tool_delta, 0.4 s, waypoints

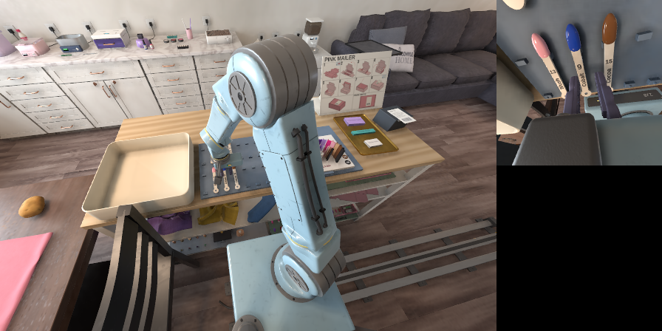R -99 555 402, 0 100 0, 98 0 21, 22. Camera 608, 0 78 62, 100 0 0

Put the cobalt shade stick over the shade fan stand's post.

R499494502501500500500
